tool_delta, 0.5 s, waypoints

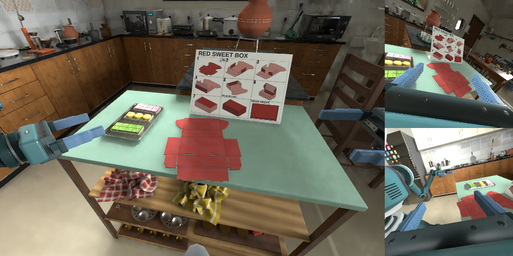R 284 198 248, -99 7 16, 15 -2 99, 110. L -246 236 325, 71 7 70, 70 -17 -70, 110. Base. Camera 444, 0 60 80, 100 0 0

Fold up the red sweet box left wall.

R482512513499494514460 L500500500 B500500500
